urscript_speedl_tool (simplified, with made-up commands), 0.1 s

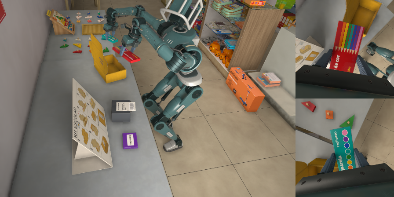R -256 798 1670, -12 98 12, 66 -1 75, 56. L -83 652 1169, -32 94 14, 71 15 69, 74. Base. Camera 972, 4 65 76, 100 -7 0

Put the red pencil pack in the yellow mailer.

right: speedl(in_tool([0.000, 0.000, 0.000, 0.00, 0.00, 0.00]), a=5)
right: rq_move(132)
left: speedl(in_tool([0.136, 0.069, 0.166, -0.15, -0.04, 0.13]), a=5)
left: rq_move(91)
set_base([0.000, 0.000, 0.00])
